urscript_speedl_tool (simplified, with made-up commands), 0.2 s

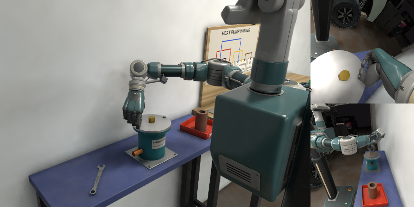R -53 478 932, 0 100 0, -9 0 -100, 1, tips 17 34 105, 19 58 108, 7 43 69, -9 40 61, -20 39 55. Camera 1407, 1 38 93, 100 -2 0

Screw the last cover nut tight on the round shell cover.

speedl(in_tool([0.001, -0.002, -0.001, 0.00, 0.00, 2.04]), a=5)
rq_move(255)
set_thumb([0.000, 0.000, 0.000])
set_index([0.000, 0.000, 0.000])
set_middle([0.000, 0.000, -0.010])
set_ring([-0.004, -0.001, -0.014])
set_little([-0.002, 0.000, -0.008])
